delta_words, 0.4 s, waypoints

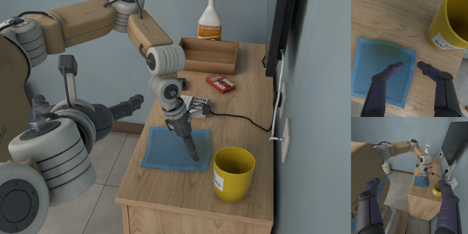R -127 350 519, -5 33 94, 100 2 5, 126, tips 0 -74 146, 0 74 147. L 58 767 889, 34 94 6, 17 0 -99, 29, tips 0 25 146, 0 -20 147. Camera 1633, 1 59 81, 100 -1 0

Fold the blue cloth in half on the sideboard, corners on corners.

R right 0 tipaway 0 L right 10 down 16 away 2 tipaway 0 close 24t500486496i500519493
